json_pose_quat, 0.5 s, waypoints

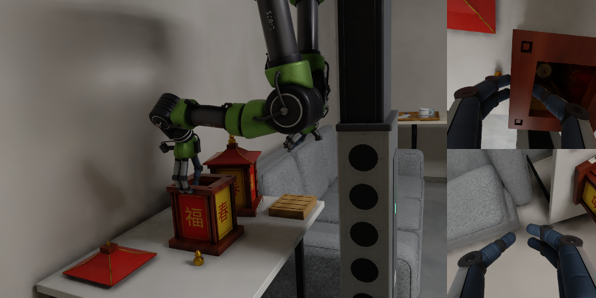R 247 -485 978, 65 -2 -76, 20 97 15, 16, tips 0 -17 145, 12 16 147, -12 16 147. L 346 133 990, 0 0 -100, -1 -100 0, 26, tips 0 21 145, 12 -21 146, -12 -21 146. Base. Camera -239 1009 1299, 46 -86 -19, -89 -46 -8
{"right": {"position": [0.247, -0.485, 0.978], "rotation": [0.344, 0.120, 0.931, 0.036], "gripper": 0.016, "thumb": [0.000, -0.017, 0.145], "index": [0.012, 0.016, 0.147], "middle": [-0.012, 0.016, 0.147]}, "left": {"position": [0.346, 0.133, 0.990], "rotation": [0.001, 1.000, -0.006, 0.001], "gripper": 0.026, "thumb": [0.000, 0.021, 0.145], "index": [0.012, -0.021, 0.146], "middle": [-0.012, -0.021, 0.146]}, "base": [0.000, 0.000, 0.000]}

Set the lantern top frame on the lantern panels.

{"left": {"position": [0.346, 0.134, 0.989], "rotation": [0.003, 1.000, -0.006, 0.001], "gripper": 0.043, "thumb": [0.000, 0.032, 0.145], "index": [0.012, -0.031, 0.146], "middle": [-0.012, -0.031, 0.146]}}
